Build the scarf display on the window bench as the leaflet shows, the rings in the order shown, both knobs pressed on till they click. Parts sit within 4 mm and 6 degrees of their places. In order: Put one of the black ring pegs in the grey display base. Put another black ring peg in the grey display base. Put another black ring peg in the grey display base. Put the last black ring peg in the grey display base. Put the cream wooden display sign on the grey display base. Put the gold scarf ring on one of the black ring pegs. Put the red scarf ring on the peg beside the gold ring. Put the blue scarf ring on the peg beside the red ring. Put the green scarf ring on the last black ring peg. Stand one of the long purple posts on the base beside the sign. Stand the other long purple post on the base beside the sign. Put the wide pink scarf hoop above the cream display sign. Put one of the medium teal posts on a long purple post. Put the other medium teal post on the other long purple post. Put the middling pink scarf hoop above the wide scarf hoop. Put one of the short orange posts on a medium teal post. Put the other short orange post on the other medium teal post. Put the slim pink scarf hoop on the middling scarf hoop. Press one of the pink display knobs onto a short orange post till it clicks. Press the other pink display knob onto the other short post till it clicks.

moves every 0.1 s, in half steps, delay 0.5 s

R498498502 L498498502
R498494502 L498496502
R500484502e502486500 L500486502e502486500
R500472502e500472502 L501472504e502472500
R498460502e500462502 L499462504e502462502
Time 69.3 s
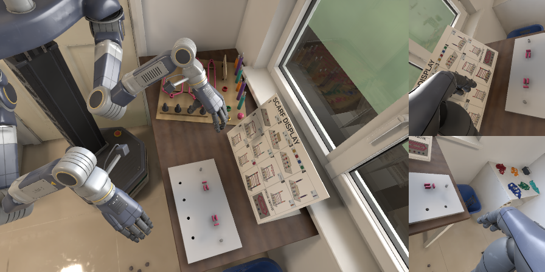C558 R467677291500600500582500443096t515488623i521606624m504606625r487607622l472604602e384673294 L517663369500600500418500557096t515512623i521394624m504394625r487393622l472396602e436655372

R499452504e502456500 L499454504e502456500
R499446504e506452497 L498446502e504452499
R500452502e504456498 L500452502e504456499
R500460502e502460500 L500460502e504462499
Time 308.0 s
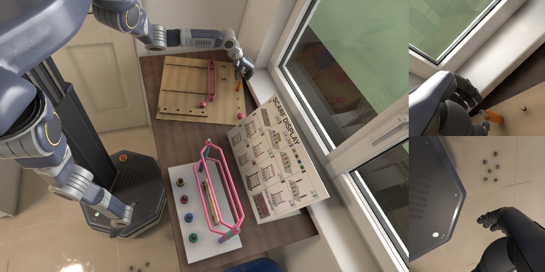C558 R419800309424558529541578452096t515488623i521606624m504606625r487607622l472604602e419677313 L568707467500600500401500490031t515476624i521430625m504430625r487429622l473427609e464658461

Lt500496500i500504500m500504500r500504500l500504500
Lt500495500i500505500m500505500r500505500l500505500
Lt500495500i500505500m500505500r500505500l500505500
Lt500496500i500505500m500505500r500505500l500505500
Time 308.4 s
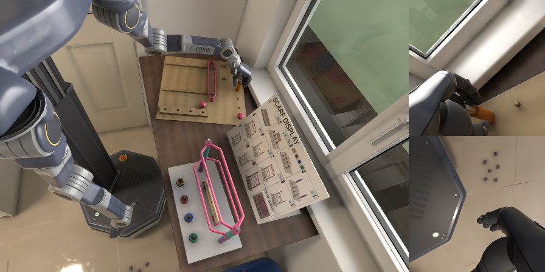C558 R419800309424558529541578452096t515488623i521606624m504606625r487607622l472604602e419677313 L568716466500600500401500490031t515476624i521430625m504430625r487429622l473427609e464660459

Lt500496500i500505500m500505500r500505500l500505500
Lt500496500i500505500m500505500r500505500l500505500
Lt500496500i500506500m500505500r500505500l500505500
Lt500499500i500502500m500501500r500506500l500506500
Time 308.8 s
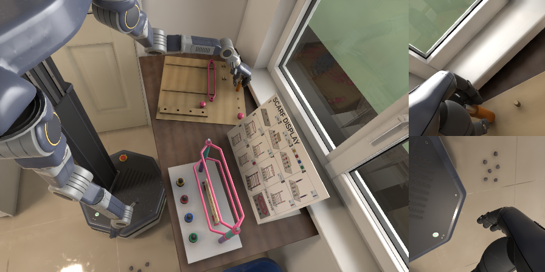C558 R419800309424558529541578452096t515488623i521606624m504606625r487607622l472604602e419677313 L568716467500600500401500490023t515472624i521434625m504434625r487433622l472431609e464660459

Lt500493498i500503499m500501499
Lt501487495i500505497m500502498
Lt501485495i500507497m500503498
L498492499t501489497
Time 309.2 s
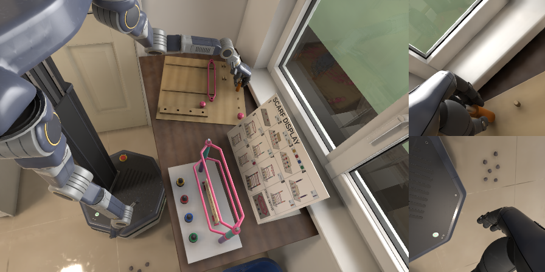C558 R419800309424558529541578452096t515488623i521606624m504606625r487607622l472604602e419677313 L568716466500600500401500490015t515469625i521439626m504439626r487439622l472438609e464660459

L498486499t501492498m500504499r500501500l500501500
L498482499i499507498e499492510
L499482498
L498488499
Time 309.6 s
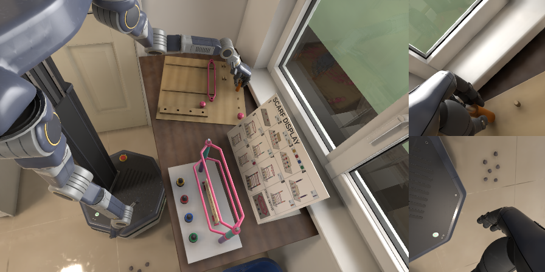C558 R419800309424558529541578452096t515488623i521606624m504606625r487607622l472604602e419677313 L568716467500600500401500490012t515467624i521439625m504439625r487444622l472443609e464660459

L498494499
hold
hold
hold
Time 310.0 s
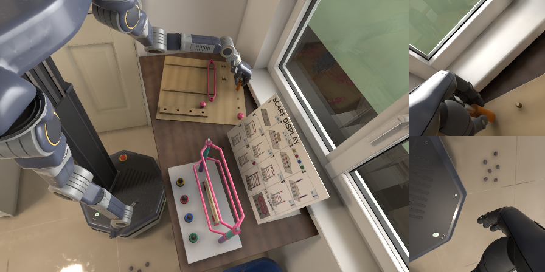C558 R419800309424558529541578452096t515488623i521606624m504606625r487607622l472604602e419677313 L568714467500600500401500490012t515467624i521439625m504439625r487445622l472444609e464659460

L497498497
L497496495
hold
L499498498
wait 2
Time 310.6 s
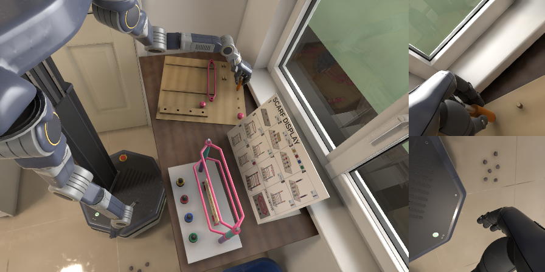C558 R419800309424558529541578452096t515488623i521606624m504606625r487607622l472604602e419677313 L568713466500600500401500490012t515467624i521439625m504439625r487445622l472444609e464659460

L496472484500504500500
L492446467500508500500
L489440441500512500500
L484446415500514500500t500490497i500508498m501504498
L481454402500516500500t500488497m501505498e498506493
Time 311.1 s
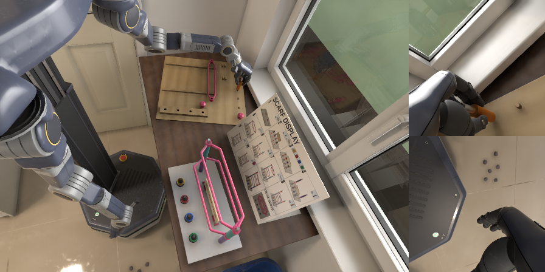C558 R419800309424558529541578452096t515488623i521606624m504606625r487607622l472604602e419677313 L568713466500600500401500490012t515467624i521439625m504439625r487445622l472444609e464659460

L482460400500516500500t501487496i499509497e504504495
L482462398500518500500e510502492
L482462398500518500500e517502492
L482462398498518499500e523498492
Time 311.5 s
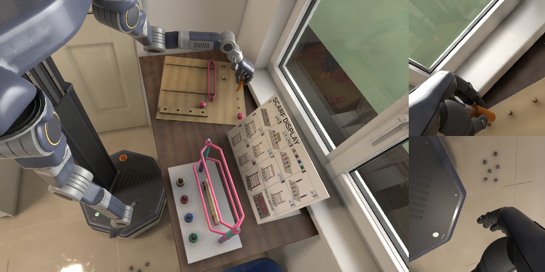C558 R419800309424558529541578452096t515488623i521606624m504606625r487607622l472604602e419677313 L567702456500600500400500497012t515467624i521439625m504439625r487445622l472444609e463659460

L482462400500520500500
L482462400500520500500
L482462398500520500500
L482462400500520500500e548484490
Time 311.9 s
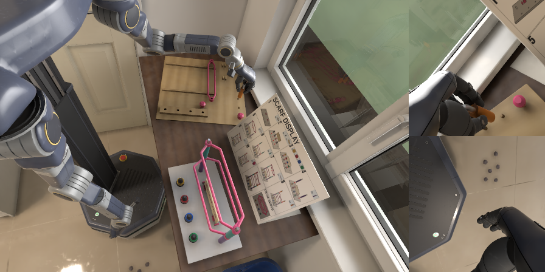C558 R419800309424558529541578452096t515488623i521606624m504606625r487607622l472604602e419677312 L563694434501600501400501510012t515467624i521440626m504440625r487445622l472444609e463660459

Re499500504 L482462400500520500500e553480489
L482462400498522499500e557480482
L482462400498522499500e561480475
Re500500500 L484462400500520500500e562476469
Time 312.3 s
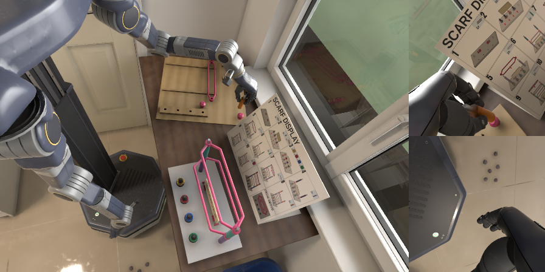C558 R419800309424558529541578452096t515488623i521606624m504606625r487607622l472604602e419677312 L559685411501600500403501524012t515467624i521440626m504440625r487445622l472444609e469660456

L482462398500520500500e564472464
L482462400500522500500e561470459
Re499500502 L482462400498522499500e559470452
L482462400498520499500e558468445
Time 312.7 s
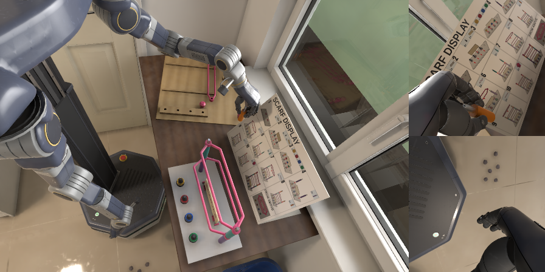C558 R419800309424558529541578452096t515488623i521606624m504606625r487607622l472604602e419677313 L556677388501600500408501540012t515467624i521440626m504440625r487445622l472444609e481656453

Re499500502 L481462402501520498500e554464440
L483462402501520498500e549462435
L482462400498520499500e544462431
L482462400498520499500e538462428
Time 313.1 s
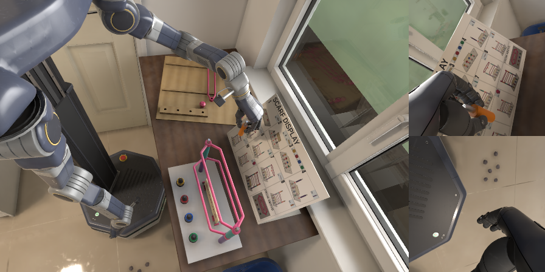C558 R419800309424558529541578452096t515488623i521606624m504606625r487607622l472604602e419677312 L552669366501600500416501554012t515467624i521440626m504440625r487445622l472444609e495650445

Re500500500 L482462400499520498500e531460424
L484462400499520498500e525458422
L483462402498518499500e518458420
L481462402498518499500e511458416
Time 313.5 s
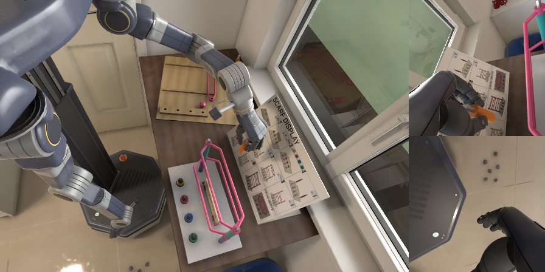C558 R419800309424558529541578452096t515488623i521606624m504606625r487607622l472604602e419677312 L549661343502600500425501567012t515467624i521440626m504440625r487445622l472444609e507642432

L481462402501518498500e505456414
L481462402501516498500e497454412
Re501500498 L483462402498516499500e489454412
L483474402498516499500e478458413
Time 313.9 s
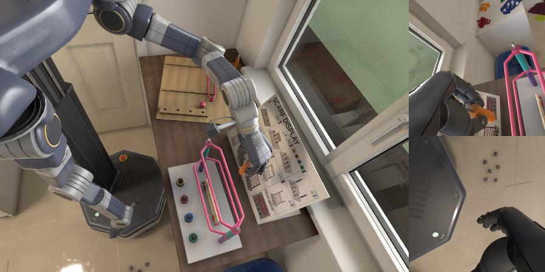C558 R419800309424558529541578452096t515488623i521606624m504606625r487607622l472604602e419677313 L545652320502600500437501578012t515467624i521440626m504440625r487445622l472444609e515632415

L484490407498514499500e471466417
L488516439499510498500
L494538478
L500532500498502499500
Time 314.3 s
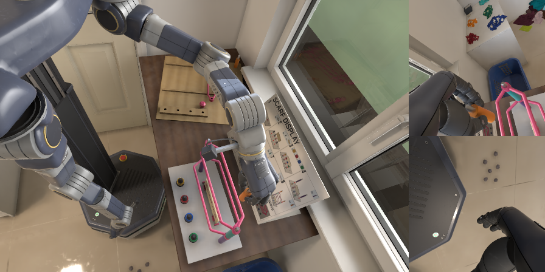C558 R419800309424558529541578452096t515488623i521606624m504606625r487607622l472604602e419677313 L541643295502600500449501586012t515467624i521440626m504440625r487445622l472444609e515619390

L501510504
hold
hold
hold
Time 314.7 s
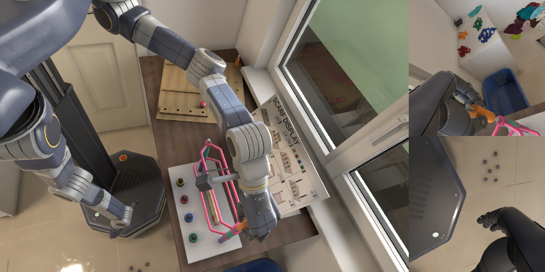C558 R419800309424558529541578452096t515488623i521606624m504606625r487607622l472604602e419677313 L538646280502600500456501590012t515467624i521440625m504440625r487445622l472444609e510616378

hold
L498500506
hold
L498498506
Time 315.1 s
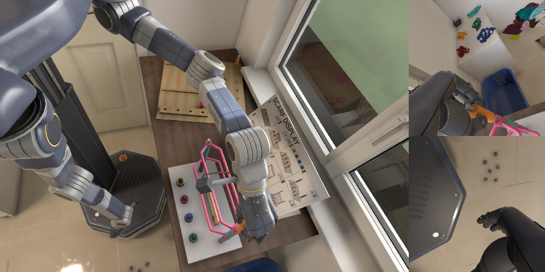C558 R419800309424558529541578452096t515488623i521606624m504606625r487607622l472604602e419677313 L539648280502600499457502590012t515467624i521440625m504440625r487445622l472444609e510617378

hold
hold
hold
L499500504t503487496
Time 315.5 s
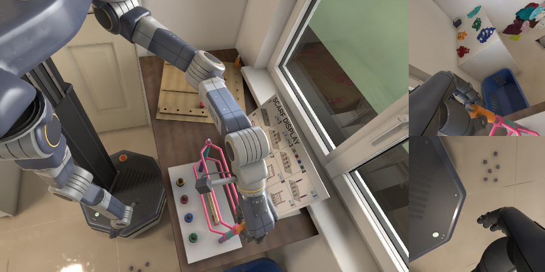C558 R419800309424558529541578452096t515488623i521606624m504606625r487607622l472604602e419677313 L539648280502600499457502590012t515467624i521440625m504440625r487445622l472444609e510617378

L499502504499500502500
L499504504
L499508504t501491497i500506498m500504498
L499510504
L497510503
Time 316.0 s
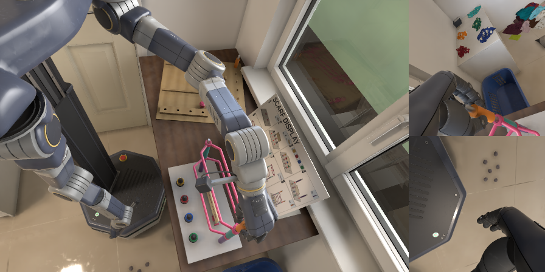C558 R419800309424558529541578452096t515488623i521606624m504606625r487607622l472604602e419677313 L539648280502600499457502590012t515467624i521440625m504440625r487445622l472444609e510618378

L498508501m500503499
L499508502
L497508503
L497510503
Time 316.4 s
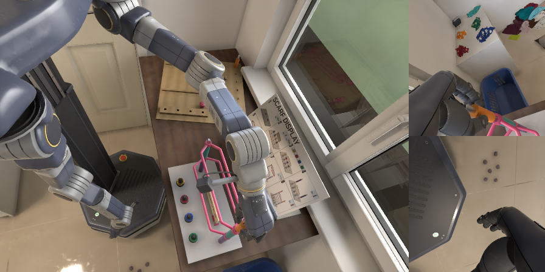C558 R419800309424558529541578452096t515488623i521606624m504606625r487607622l472604602e419677313 L539650281501600499457501590012t516467624i521440625m504440625r487445622l472444609e510619379

L499510504
L499510502
L499506502
hold
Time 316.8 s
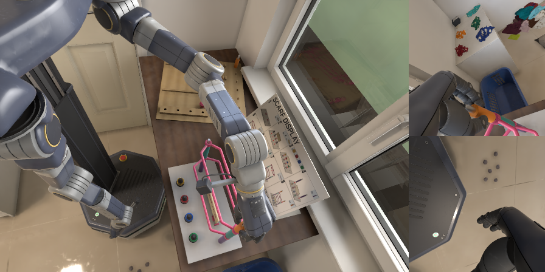C558 R419800309424558529541578452096t515488623i521606624m504606625r487607622l472604602e419677313 L539652281501600499457501590012t516467624i521440625m504440625r487445622l472444609e510620379

Lt500489497i499507498
Lt500488497i499508498m500504499
Lt500487496i500509497m500505498
Lt500493498i500504499m500502499
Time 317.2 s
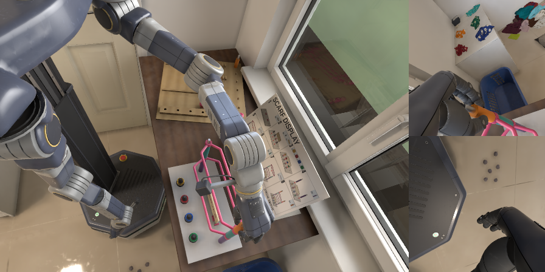C558 R419800309424558529541578452096t515488623i521606624m504606625r487607622l472604602e419677313 L539654281501600499457502590012t516467624i521440625m504440625r487445622l472444609e510621379

Lt501500500i500499500m501500500
Lt500502500i500498500m500498500r500498500l500498500
Lt500503500i500497500m500497500r500497500l500497500
Lt500504500i500496500m500496500r500495500l500495500
Lt500506500i500493500m500493500r500491500l500493500
Lr500491500l499488500
Lt499503500r500491500l500491500
Ll501494500
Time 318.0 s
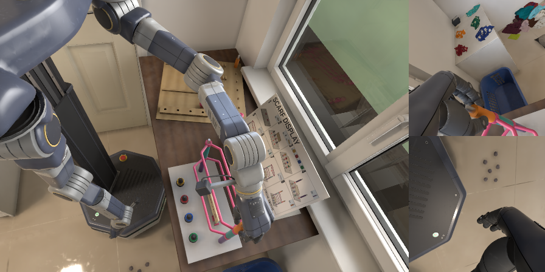C558 R419800309424558529541578452096t515488623i521606624m504606625r487607622l472604602e419677313 L539654281501600499457501590015t516469624i521438626m504439625r487444622l472443609e510621379

Ll501498500
L498484501
L498458501
L496438505499498502500
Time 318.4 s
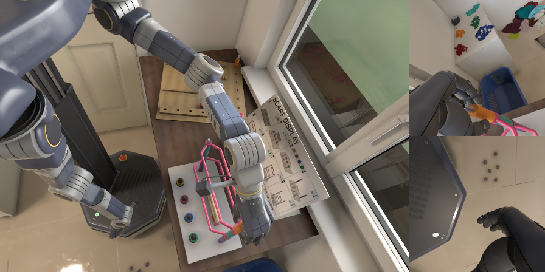C558 R419800309424558529541578452096t515488623i521606624m504606625r487607622l472604602e419677313 L539654281501600499457501590027t516474624i521432626m504433625r487436622l472434609e510621379

L498428508
L502440532500494500500t500501500i500499500m500499500r500499500l500499500e517474521
L508468571500488500500e529500560
L512494599500484500500
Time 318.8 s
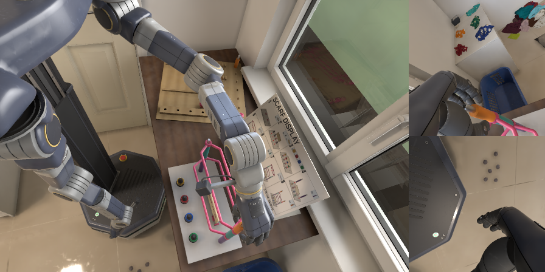C558 R419800309424558529541578452096t515488623i521606624m504606625r487607622l472604602e419677313 L539653281501600499457501590029t515476624i521431626m504431625r487431622l472429609e510621379

L512512607500482500500
L510522606500480500500
L509526604501480502500e507538587
Re500500492 L511526605501480502500e502534585
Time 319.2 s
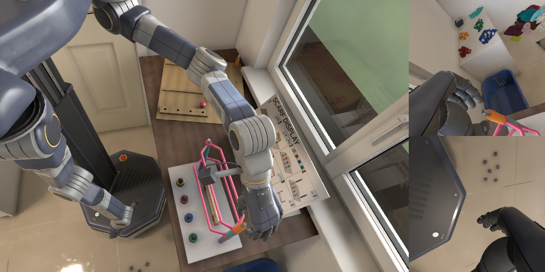C558 R419800309424558529541578452096t515488623i521606624m504606625r487607622l472604602e419677313 L539639283501600499454501589030t515476624i521431626m504431625r487430622l472429609e512614380

L511524605502480501500e492536583
Re501500496 L511526605502478501500e487536579
L511526603502478501500
L511524603502478501500
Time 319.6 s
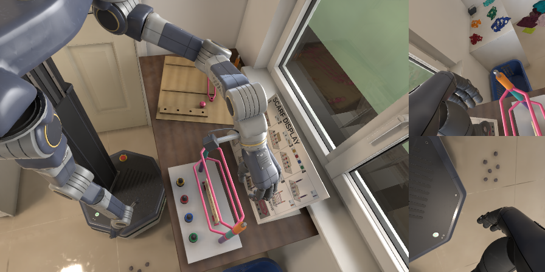C558 R419800309424558529541578452096t515488623i521606624m504606625r487607622l472604602e419677314 L542641306502600498442503582031t515476624i521430626m504430625r487430622l472428609e517622399

L511524603501478502500
L511524603499478502500e464532571
L511524603500478500500e460528570
L509524602502476501500e456528563
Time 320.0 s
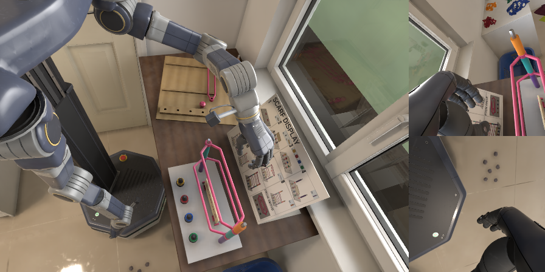C558 R419800309424558529541578452096t515488623i521606624m504606625r487607622l472604602e419677313 L545647332501600499428502570031t515476624i521430626m504430625r487430622l472428609e514633423

L511524603502476501500e452528555
L512524601502476501500e446528552
Re501500498 L512522601502476501500e446526547
L510522600500476500500e445524543
